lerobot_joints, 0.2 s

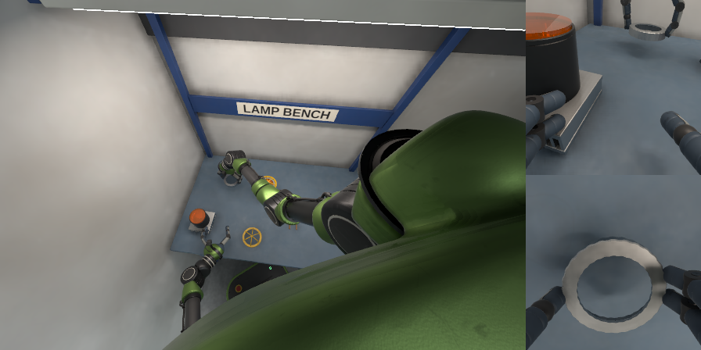R joints -6 22 61 27 -56 130, 636 -129 68, -2 -4 -100, -70 -71 4, 84, tips 0 -50 145, 12 51 146, -12 50 146. L joints -6 -22 81 92 -56 -15, 408 54 56, 86 -38 -34, -41 -91 -1, 86, tips 0 52 146, 12 -51 146, -12 -51 146. Torso joints 782. Base. Camera 91 -35 953, 46 -26 -85, -49 -87 0
{"right_j1.pos": -5.7, "right_j2.pos": 22.2, "right_j3.pos": 61.4, "right_j4.pos": 27.4, "right_j5.pos": -55.7, "right_j6.pos": 130.1, "right_grip.pos": 67, "right_thumb_x.pos": 0.0, "right_thumb_y.pos": -50.3, "right_thumb_z.pos": 145.0, "right_index_x.pos": 11.5, "right_index_y.pos": 51.0, "right_index_z.pos": 146.3, "right_middle_x.pos": -11.5, "right_middle_y.pos": 50.5, "right_middle_z.pos": 146.3, "left_j1.pos": -6.2, "left_j2.pos": -22.5, "left_j3.pos": 81.0, "left_j4.pos": 92.2, "left_j5.pos": -56.1, "left_j6.pos": -15.3, "left_grip.pos": 68, "left_thumb_x.pos": 0.0, "left_thumb_y.pos": 52.1, "left_thumb_z.pos": 145.6, "left_index_x.pos": 11.5, "left_index_y.pos": -50.6, "left_index_z.pos": 146.3, "left_middle_x.pos": -11.5, "left_middle_y.pos": -51.0, "left_middle_z.pos": 146.0, "t1.pos": 781.7, "forward.pos": 0.0, "left.pos": 0.0, "turn_left.pos": 0.0}

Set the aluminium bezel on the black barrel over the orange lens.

{"right_j1.pos": -9.5, "right_j2.pos": 21.5, "right_j3.pos": 69.6, "right_j4.pos": 33.1, "right_j5.pos": -74.8, "right_j6.pos": 113.1, "right_grip.pos": 55, "right_thumb_x.pos": 0.0, "right_thumb_y.pos": -32.9, "right_thumb_z.pos": 144.1, "right_index_x.pos": 11.5, "right_index_y.pos": 36.0, "right_index_z.pos": 146.3, "right_middle_x.pos": -11.5, "right_middle_y.pos": 35.5, "right_middle_z.pos": 146.3, "left_j1.pos": -5.9, "left_j2.pos": -22.1, "left_j3.pos": 80.1, "left_j4.pos": 92.2, "left_j5.pos": -56.5, "left_j6.pos": -15.0, "left_grip.pos": 68, "left_thumb_x.pos": 0.0, "left_thumb_y.pos": 51.8, "left_thumb_z.pos": 145.1, "left_index_x.pos": 11.5, "left_index_y.pos": -51.0, "left_index_z.pos": 146.3, "left_middle_x.pos": -11.5, "left_middle_y.pos": -51.0, "left_middle_z.pos": 146.2, "t1.pos": 781.2, "forward.pos": 0.0, "left.pos": 0.1, "turn_left.pos": 0.0}
